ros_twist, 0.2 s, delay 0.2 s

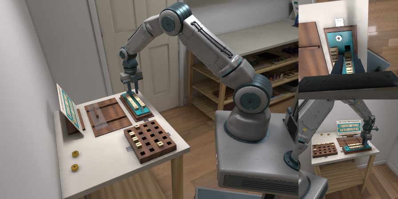R 595 -259 60, 0 0 -100, -80 -60 0, 26. Base. Camera 243 714 615, 23 -83 -51, -97 -22 -8

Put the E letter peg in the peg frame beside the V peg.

twist: {linear: {x: -0.059, y: 0.204, z: 0.026}, angular: {x: 0.00, y: 0.00, z: 0.00}}
gripper: {position: 0.026}
cmd_vel: {linear: {x: 0.000, y: 0.000}, angular: {z: 0.00}}
